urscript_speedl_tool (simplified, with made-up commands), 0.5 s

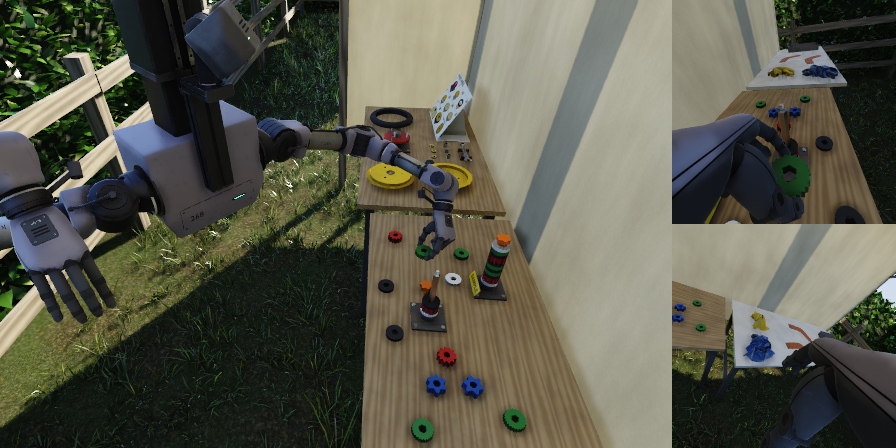R -398 474 443, 0 100 0, 70 0 -71, 96, tips 15 -12 123, 26 105 124, 5 106 125, -16 106 122, -40 102 103. L 288 862 954, -44 89 -11, -35 -5 94, 33, tips 14 -13 124, 23 -77 125, 5 -44 63, -12 -42 56, -28 -39 51. Base. Camera 1867, 0 62 79, 100 0 0

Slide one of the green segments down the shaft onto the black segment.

right: speedl(in_tool([0.000, 0.000, 0.000, 0.00, 0.00, 0.00]), a=5)
right: rq_move(0)
right: set_thumb([0.000, 0.000, 0.000])
right: set_index([0.000, 0.000, 0.000])
right: set_middle([0.000, 0.000, 0.000])
right: set_ring([0.000, 0.000, 0.000])
right: set_little([0.000, 0.000, 0.000])
left: speedl(in_tool([0.085, -0.169, -0.084, 0.30, 0.02, -0.61]), a=5)
left: rq_move(208)
left: set_thumb([0.000, 0.000, 0.000])
left: set_index([0.000, 0.000, 0.000])
left: set_middle([0.000, 0.000, 0.000])
left: set_ring([0.000, 0.000, 0.000])
left: set_little([0.000, 0.000, 0.000])
set_base([0.000, 0.000, 0.000])
